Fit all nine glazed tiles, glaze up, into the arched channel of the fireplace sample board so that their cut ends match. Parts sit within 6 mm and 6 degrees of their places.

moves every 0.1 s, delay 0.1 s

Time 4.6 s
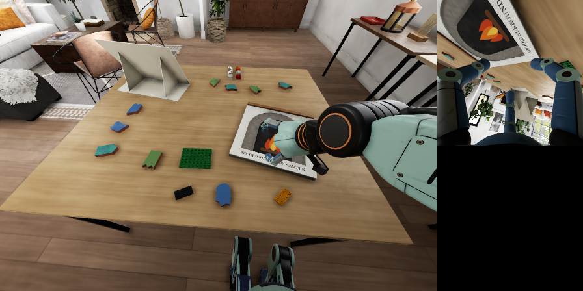C553 R539586324489581558401489497076t500455646i540523647m460523647e558504207 E511553

R477504502500521522500
R476504499499520522500
R476505496497519523500
R476505494496519523500
R476505491496519523500
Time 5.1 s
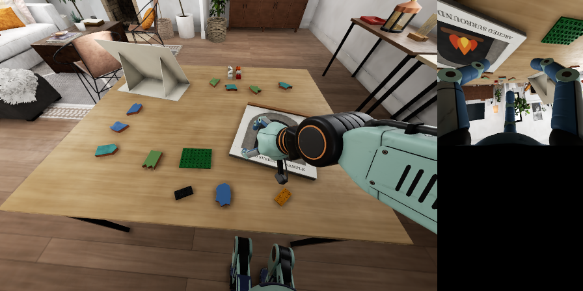C553 R528588323480577560416455530076t500455646i540523647m460523647e561504209 E511553

R475505487495519523500
R475505487494517522500
R475506490493515520500
R477506496493512517500
R481504502495508512500
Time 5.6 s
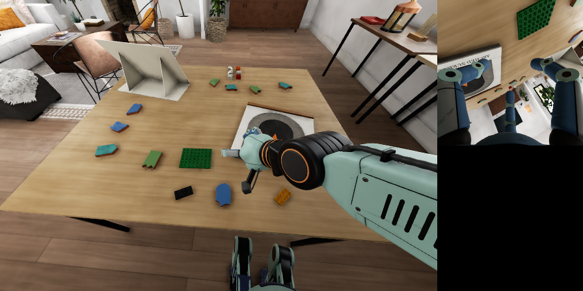C553 R514591318469575559452434558076t500455646i540523647m460523647e565504210 E511553

R488501503498504506500
hold
hold
hold
hold
B500502500
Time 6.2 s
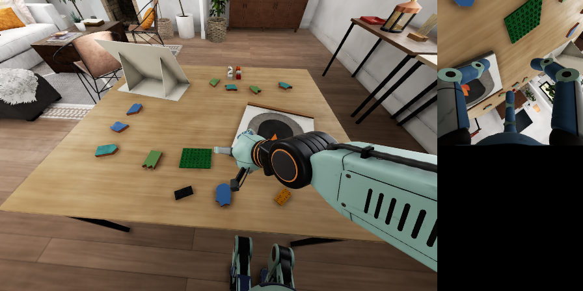C553 R511591318467574559457433561076t500455646i540523647m460523647e565504212 E511553

B501504501
B502507501
B502511502
B503514502
B503517503
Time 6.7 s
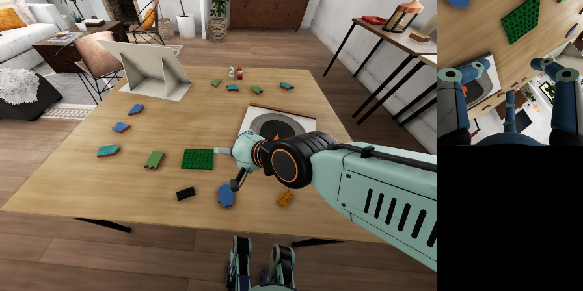C553 R511591318467574559457433560076t500455646i540523647m460523647e565504212 E511553

B504519503
B504522503
B505524503
B506527504
B506529505
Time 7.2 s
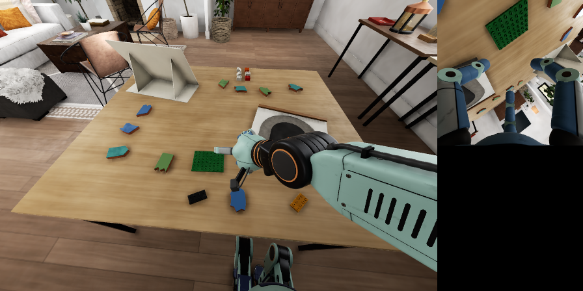C553 R511591318467574559457433560076t500455646i540523647m460523647e565504212 E511553

B506531505
B506533505
B507535505
B507536506
B507537506
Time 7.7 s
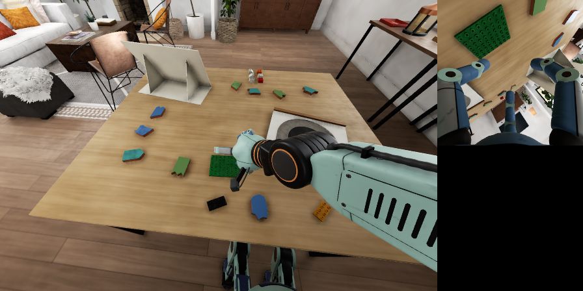C553 R511591318467574559457433560076t500455646i540523647m460523647e563504213 E511553

B507538506
B508538506
B508539506
B508540506
B508540506
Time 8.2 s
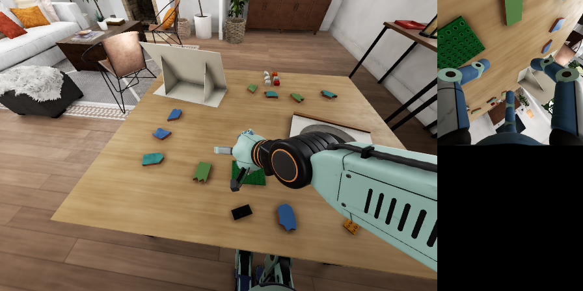C553 R511591318467574559457433561076t500455646i540523647m460523647e562504213 E511553

B508539506
B508538506
B507538506
B507537506
B507535506
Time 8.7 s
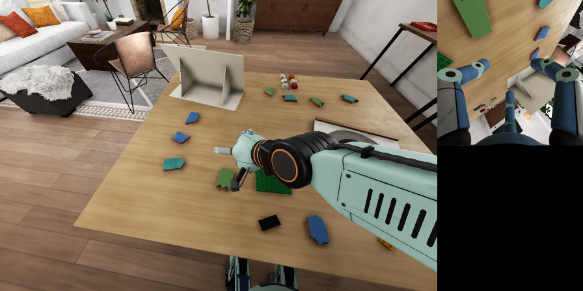C553 R511591318467574559457433561076t500455646i540523647m460523647e565504212 E511553

B507534505
B506532505
B506531505
B506529505
B506526504
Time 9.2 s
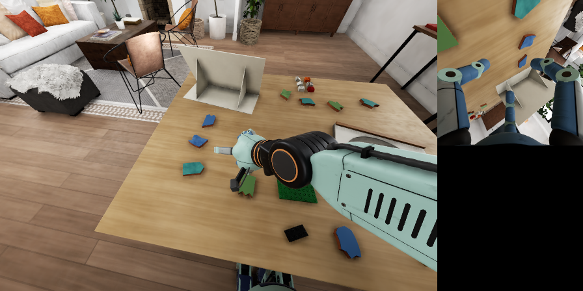C553 R511591318467574559457433560076t500455646i540523647m460523647e563504213 E511553

B505524503
B504521503
B503518503
B503516503
B503513502
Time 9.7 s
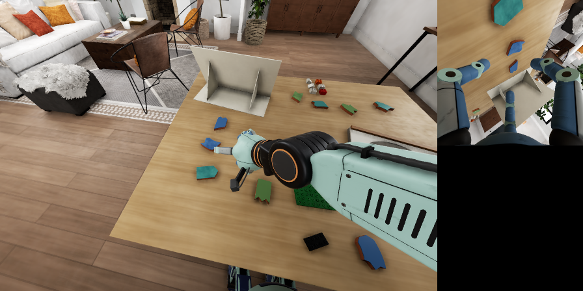C553 R511591318467574559457433561076t500455646i540523647m460523647e564504212 E511553

B502510501
B501507501
hold
hold
hold
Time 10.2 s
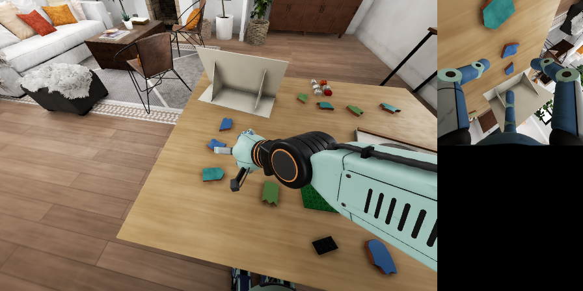C553 R511591318467574559457433561076t500455646i540523647m460523647e565504212 E511553

E493500
E471501
E438503
E407505
E389505
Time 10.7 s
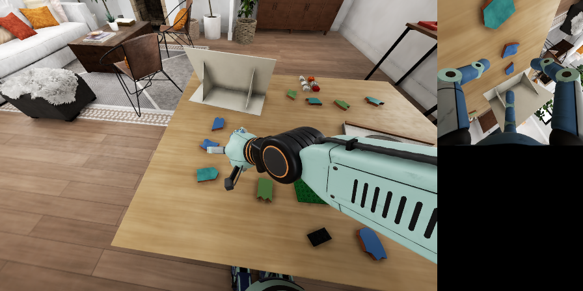C553 R498591319459574553448433553076t500455646i540523647m460523647e567504222 E502553

E391505
E411504
E446503
hold
hold
